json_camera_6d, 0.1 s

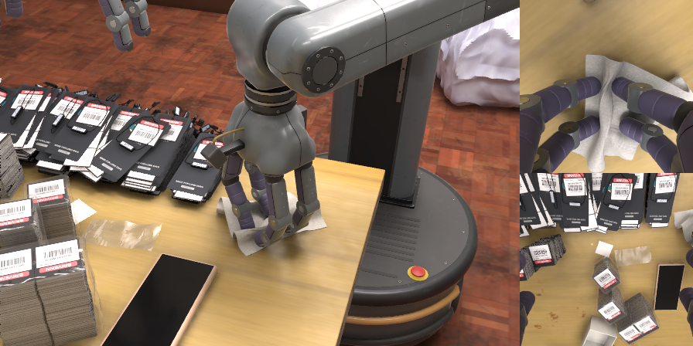R -230 -180 738, 0 81 58, 95 18 -25, 151, tips 22 -87 176, 22 87 176, -22 87 176, -22 -87 176. L 10 63 816, -1 81 59, -62 -47 63, 9, tips 22 14 176, 22 -15 176, -22 -15 176, -22 23 175. Camera 547, 0 -81 -58
{"right": {"position": [-0.230, -0.180, 0.738], "rotation": [0.310, -0.554, 0.773, 0.951, 0.184, -0.249], "gripper": 0.151, "thumb": [0.022, -0.087, 0.176], "index": [0.022, 0.087, 0.176], "middle": [-0.022, 0.087, 0.176], "ring": [-0.022, -0.087, 0.176]}, "left": {"position": [0.010, 0.063, 0.816], "rotation": [-0.788, 0.357, -0.502, -0.616, -0.469, 0.633], "gripper": 0.009, "thumb": [0.022, 0.014, 0.176], "index": [0.022, -0.015, 0.176], "middle": [-0.022, -0.015, 0.176], "ring": [-0.022, 0.023, 0.175]}}

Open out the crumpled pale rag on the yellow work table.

{"right": {"position": [-0.230, -0.180, 0.738], "rotation": [0.310, -0.554, 0.773, 0.951, 0.184, -0.249], "gripper": 0.151, "thumb": [0.022, -0.087, 0.176], "index": [0.022, 0.087, 0.176], "middle": [-0.022, 0.087, 0.176], "ring": [-0.022, -0.087, 0.176]}, "left": {"position": [0.011, 0.068, 0.818], "rotation": [-0.788, 0.355, -0.503, -0.615, -0.463, 0.638], "gripper": 0.000, "thumb": [0.022, 0.009, 0.176], "index": [0.022, -0.010, 0.176], "middle": [-0.022, -0.010, 0.176], "ring": [-0.022, 0.025, 0.176]}}
